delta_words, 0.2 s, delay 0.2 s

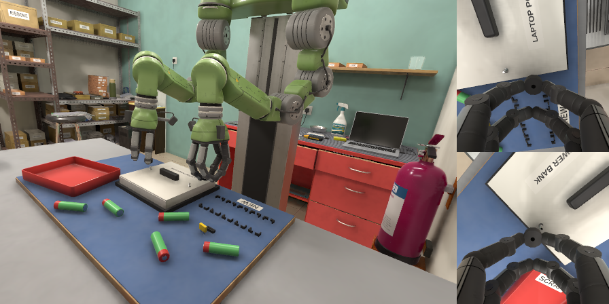R -238 235 661, -8 100 -2, 24 0 -97, 18, tips 19 -16 146, 18 17 146, -18 6 142, -18 -6 142. L -28 234 560, 6 100 -7, 76 0 65, 18, tips 19 17 146, 18 -17 146, -18 -6 142, -18 5 142. Base. Camera 314, 2 28 96, 100 -9 0

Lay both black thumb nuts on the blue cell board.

R left 15 down 3 away 20 cw 29 tipleft 1 close 15t500514494i500477490m500489495r500511495 L right 50 down 6 away 23 ccw 7 close 15t500483493i499523490m500511494r500489494 B500500500
